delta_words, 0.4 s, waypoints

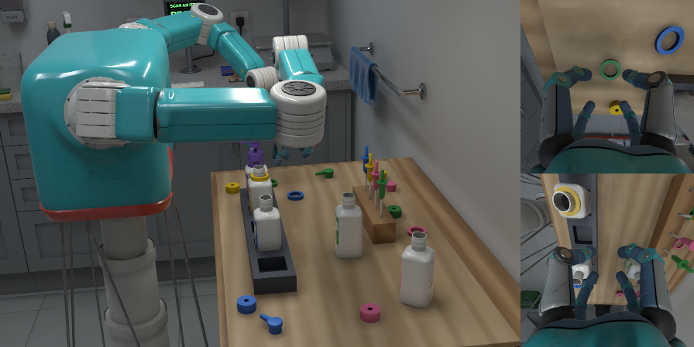R 49 507 1354, 0 100 1, 80 0 -60, 45, tips 0 -30 123, 28 0 123, 0 29 123, -28 0 123. L -14 644 1661, 0 100 -1, 80 0 -59, 60, tips 0 36 123, 36 0 123, 0 -37 123, -37 0 123. Base. Camera 730, -2 38 92, 100 5 0

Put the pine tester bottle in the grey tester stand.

R right 109 down 44 near 92 tipaway 0 open 2t500500500i502500501m500501500r499500500 L right 7 down 27 near 5 tipaway 0t500500500i500500500m500500500r499500500 B500500500
